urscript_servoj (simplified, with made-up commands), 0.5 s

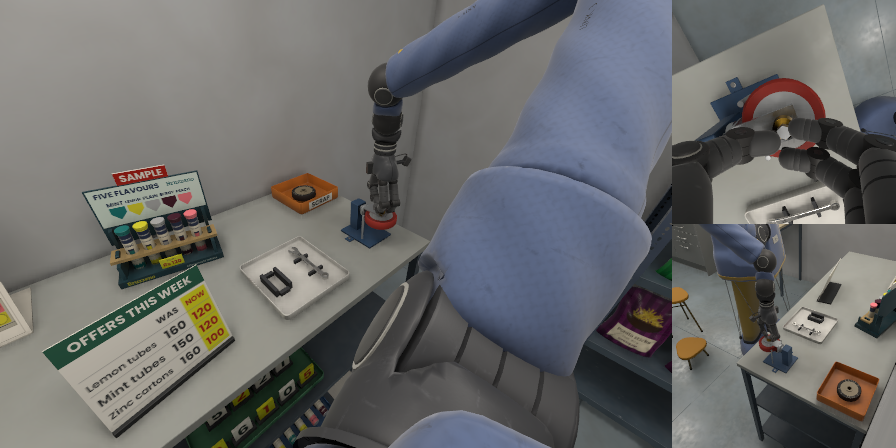R joints 21 132 -50 115 -54 25 -37, 327 -814 129, 0 -1 -100, -70 71 0, 2, tips 0 -15 159, 15 13 161, -15 6 158. Torso joints 596. Base. Head -62 34. Camera 93 -88 580, 39 -73 -56, -88 -47 0
servoj([0.3701, 2.3095, -0.8685, 2.0153, -0.9395, 0.4450, -0.6420])
rq_move(252)
set_thumb([0.000, -0.015, 0.159])
set_index([0.015, 0.013, 0.161])
set_middle([-0.015, 0.006, 0.158])
set_torso([0.596])
set_base([0.000, 0.000, 0.0000])
set_head([-1.0841, 0.5910])

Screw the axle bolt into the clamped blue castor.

servoj([0.4720, 2.2407, -0.8585, 1.9891, -1.0724, 0.4166, 0.3107])
rq_move(255)
set_thumb([0.000, -0.009, 0.155])
set_index([0.015, 0.006, 0.157])
set_base([0.000, 0.000, 0.0001])
set_head([-1.0827, 0.5911])
